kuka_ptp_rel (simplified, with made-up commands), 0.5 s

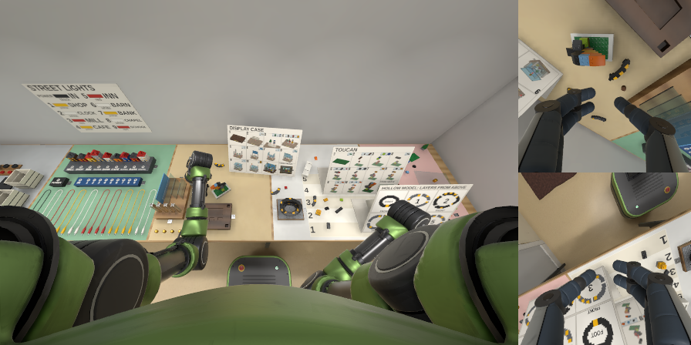R joints 52 -13 131 -34 -94 -129, 223 -499 237, 0 0 -100, 38 93 0, 24, tips 0 -21 146, 12 20 147, -12 20 147. L joints 2 7 95 -34 -104 -61, 539 299 153, 32 1 -95, -53 83 -17, 27, tips 0 22 146, 12 -21 146, -12 -21 147. Torso joints 769. Base. Head 0 59. Camera 101 -1 960, 51 0 -86, 0 -100 0

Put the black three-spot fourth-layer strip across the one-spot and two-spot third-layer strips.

R: PTP_REL {A1 0.08, A2 -0.05, A3 0.04, A4 0.05, A5 0.05, A6 -0.04}
R: GRIP(24.3)
L: PTP_REL {A1 1.30, A2 5.78, A3 -20.58, A4 -1.44, A5 16.56, A6 -18.89}
L: GRIP(26.3)
